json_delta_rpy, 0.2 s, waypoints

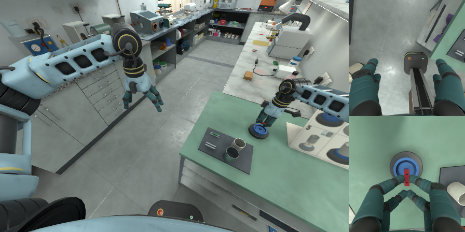R 563 -408 88, 1 -1 -100, -88 47 -1, 6, tips 19 -11 130, 19 11 130, -19 6 130, -19 -6 130. L 451 169 257, 0 0 -100, 0 -100 0, 112, tips 19 66 131, 19 -66 131, -19 -66 131, -19 66 131. Base. Camera 132 8 577, 65 8 -76, 12 -99 0

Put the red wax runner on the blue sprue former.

{"right": {"position": {"x": 1.9, "y": -2.2, "z": -2.7}, "rotation": {"roll": -0.5, "pitch": -0.4, "yaw": -0.1}, "grip": 0.00, "thumb": {"thumb_x": 0.0, "thumb_y": 4.6, "thumb_z": -1.8}, "index": {"index_x": 0.0, "index_y": -6.6, "index_z": -2.5}, "middle": {"middle_x": 0.0, "middle_y": -7.8, "middle_z": -3.8}, "ring": {"ring_x": 0.0, "ring_y": 7.8, "ring_z": -3.8}}, "left": {"position": {"x": -0.2, "y": 0.4, "z": 0.0}}}
